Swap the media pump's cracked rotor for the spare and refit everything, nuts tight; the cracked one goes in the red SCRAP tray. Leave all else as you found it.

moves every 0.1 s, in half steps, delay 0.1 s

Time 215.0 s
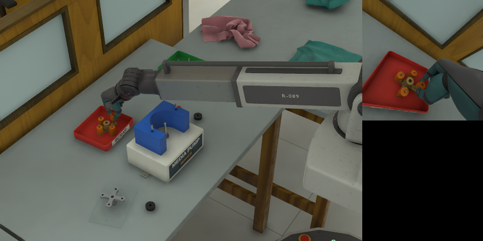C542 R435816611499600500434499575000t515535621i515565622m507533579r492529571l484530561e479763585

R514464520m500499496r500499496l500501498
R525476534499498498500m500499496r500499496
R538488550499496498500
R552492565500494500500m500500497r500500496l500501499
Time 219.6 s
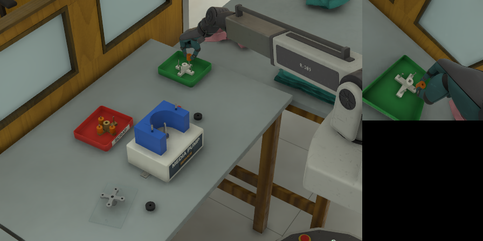C542 R500816692500600501418500557000t515536621i515566622m507533570r492529564l483531557e538761658

R500524500
R498528501
R498526501t502508497i501493499
R498520501t500503499i500497500r500500499
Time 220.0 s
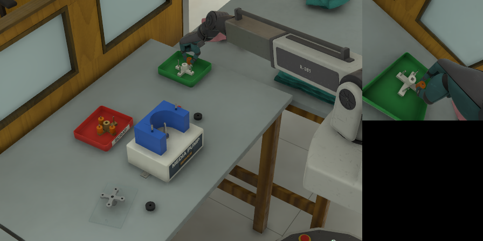C542 R500821692500600500418500557000t515536621i515566622m507533570r492529564l483531557e538765659

R500512500t500499500i500500499r500500501l501500500
R500506500i500500499r499500500l499500500
Rt499499500i500501500r500500499l499500500
Rt500499500r500500499l500500501
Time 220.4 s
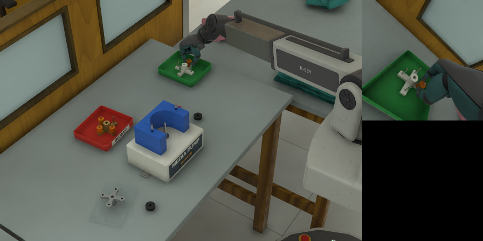C542 R500823692500600501418500557000t515535621i515568622m507533570r492529565l483531556e538767659

Rt500498500i500501500l501500500
hold
Rt500496500i500501500m500500504r500500503l500500502
Rt500492501i500505501m500501507r499500503l500501506
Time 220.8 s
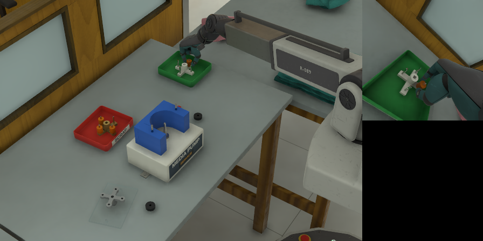C542 R500823692500600501418500557003t515533621i515569622m507533570r493529564l483531556e538767659

R500498500t500492501m500500509r499501509l500501510
R500488500i500502500m500502510l500500506
R498476501t500497500i500499500m500502506l500499506
R498462501i500498500m499503506r500501503l500500505
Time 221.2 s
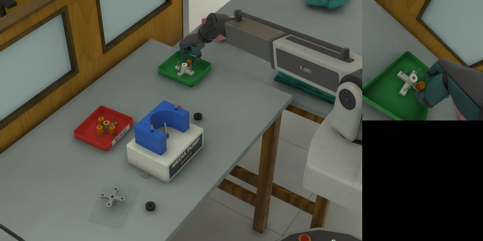C542 R500821692500600501418499557013t515525622i515573623m507533581r492530573l482531565e538766659

R497452499t500501500i500496500m499502505r500502504l500502506
R490456490500496500500t500505499i500494499m500501503l500502504
R480470477500490500500t500502500i500497500m500501502l500501502
R464484463500484500500
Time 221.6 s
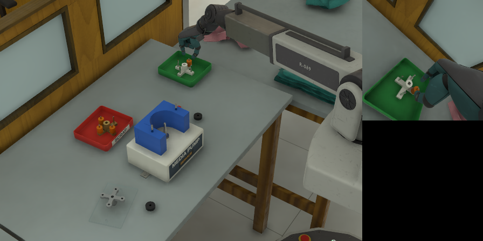C542 R499813691500600501417500556011t515526622i515569623m506536586r492531577l482532570e537758658

R450494450499480498500
R437498435498474501500
R426496425498468501500
R422496418500466500500
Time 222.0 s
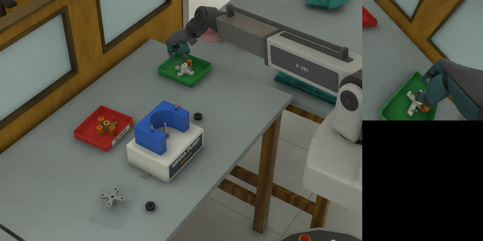C542 R487810678500600500408500539010t515527622i515568623m506536587r492532578l482532570e530756652

R419496417500464500500
R419498417498464501500
R419498417498466501500
R419496417498466501500
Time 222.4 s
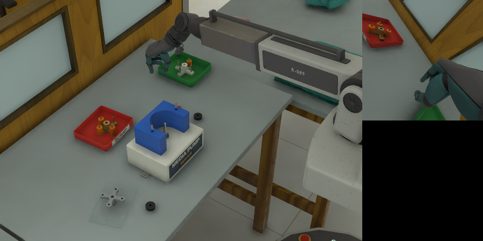C542 R469809659500600501401500513010t515527622i515568623m506536587r492532578l482532570e516755642

R419496417498464501500
R419496417498464501500
R419496417498466501500
R420496419498466501500
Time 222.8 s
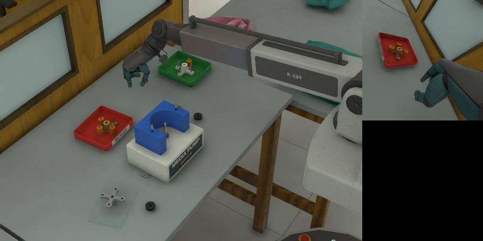C542 R451808640500600501401500486010t515527622i515568623m506536587r492532578l482532570e499755633

R420496419498466501500
R424496421498466501500
R430498427500468500500
R441500439500474500500
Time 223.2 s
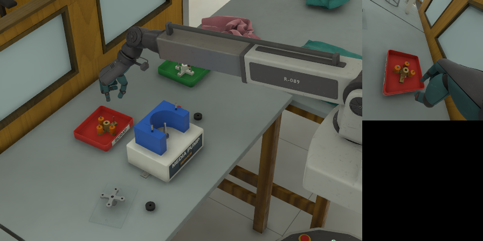C542 R434808622500600501408500461010t515527622i515568623m506536587r492532578l482532570e481754624

R455502454498480501500
R471514470498488501500
R484526484498494501500
R494526494
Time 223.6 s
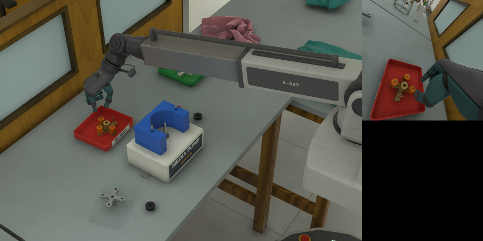C542 R425809613500600501414501449010t515527622i515568623m506536587r492532578l482532570e468756618

R500520500
R501514502
R501508502500500500500
hold
